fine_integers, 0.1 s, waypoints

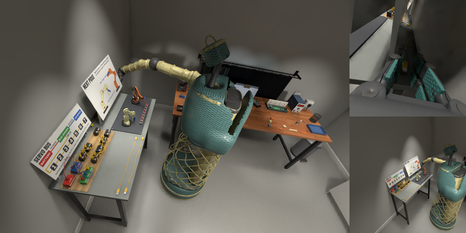R 963 -167 53, -12 94 -31, 99 13 0, 23. Base. Camera 73 1030 1140, 12 -70 -70, -94 -31 15
96273,-16745,5297,-13255,-15105,-9604,2305,0,0,0

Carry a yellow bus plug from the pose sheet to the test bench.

96148,-15101,4497,-13324,-15232,-9536,2305,24,0,10
